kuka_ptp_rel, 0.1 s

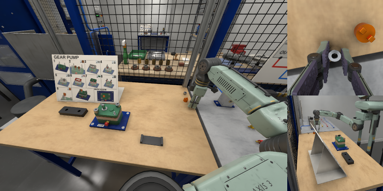R joints 69 102 -80 91 102 -100 -56, 720 -204 876, 0 0 -100, 99 -17 0, 19. Torso joints 553. Base. Camera 240 16 1294, 76 14 -63, 18 -98 0

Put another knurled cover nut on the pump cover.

PTP_REL {A1 -0.20, A2 0.69, A3 1.07, A4 -0.45, A5 0.67, A6 -1.11, A7 -0.37}
GRIP(0.3)
